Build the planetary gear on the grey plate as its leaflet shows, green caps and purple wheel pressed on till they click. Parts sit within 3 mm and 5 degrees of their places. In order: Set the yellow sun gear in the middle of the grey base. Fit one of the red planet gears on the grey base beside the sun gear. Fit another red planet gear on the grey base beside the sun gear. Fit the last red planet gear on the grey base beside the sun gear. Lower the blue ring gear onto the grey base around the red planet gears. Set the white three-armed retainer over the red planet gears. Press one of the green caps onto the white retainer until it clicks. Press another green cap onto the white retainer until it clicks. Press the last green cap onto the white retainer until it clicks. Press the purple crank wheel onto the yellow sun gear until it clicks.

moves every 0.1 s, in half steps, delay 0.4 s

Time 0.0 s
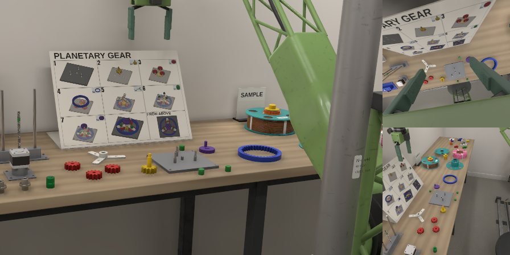C515 R469550695500600500588500547104e525476594

hold
B500498501
B500492505
B500485511
B500477517
B499469522
B498462526
B498456531
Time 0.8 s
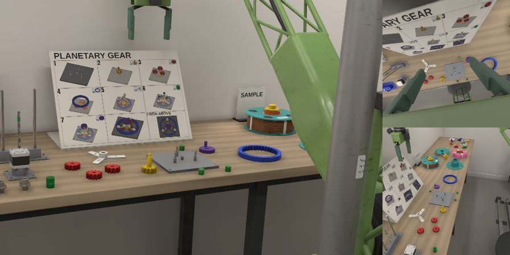C515 R468550694500600500588500548104e525476594

B496451535
B494447539
B493443541
B490440544
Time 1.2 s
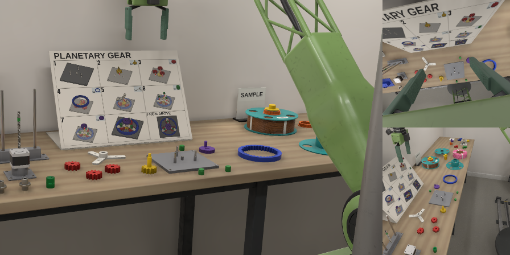C515 R466550692500600500584500554104e530476596

B488439546
B486438547
B483439547
B481440547
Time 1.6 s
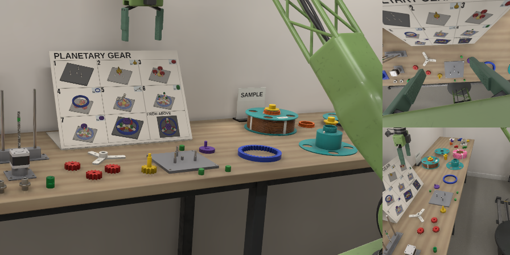C515 R464550685500600500577500564104e538476598

B480442546
B479446545
B478450543
B479455541
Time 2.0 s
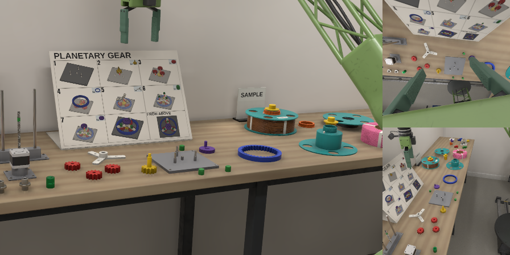C515 R463550672500600500567500574104e549476597

B479459537
B480464533
B482470530
B485476525
